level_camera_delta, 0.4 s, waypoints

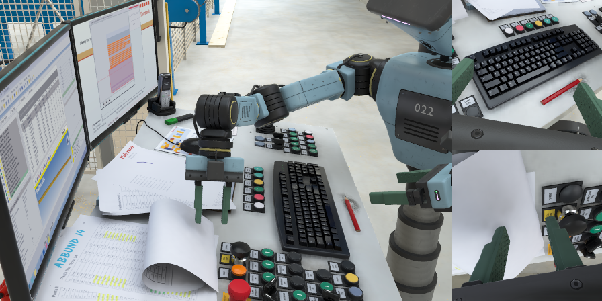R -32 506 751, -6 91 -41, 99 10 6, 41. L 312 441 752, -69 40 61, 68 6 73, 110. Camera 578, 0 43 90, 100 1 0

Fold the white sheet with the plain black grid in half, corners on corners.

R497476496527483540507 L500500500
